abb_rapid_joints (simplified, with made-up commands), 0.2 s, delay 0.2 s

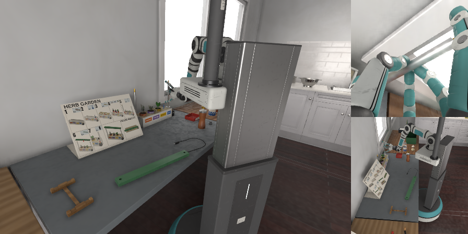R joints 3 76 84 -21 -69 97, 831 37 218, 96 27 -3, 27 -96 1, 12, tips 0 -13 146, 89 -29 145, 9 12 145, -9 12 146, -89 -29 145. Torso joints 877. Base. Camera -609 538 547, 87 -35 -35, -36 -93 4
MoveAbsJ [3.5,75.8,83.9,-20.6,-69.3,96.6], v10, fine, tool0;
g_MoveTo 12.5;
Set_thumb [0.0,-12.9,146.2];
Set_index [89.3,-28.7,145.3];
Set_middle [9.1,12.0,145.2];
Set_ring [-8.8,11.8,145.8];
Set_little [-88.8,-29.3,144.7];
Set_torso [877.1];
Set_base [0.0,0.0,0.0];

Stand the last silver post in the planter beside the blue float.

MoveAbsJ [3.5,77.4,82.4,-20.7,-69.5,96.5], v40, fine, tool0;
g_MoveTo 22.0;
Set_thumb [-1.0,18.2,121.2];
Set_index [89.2,-28.6,145.4];
Set_middle [17.0,-9.9,135.2];
Set_ring [-10.8,-15.1,130.9];
Set_little [-88.8,-29.4,144.6];
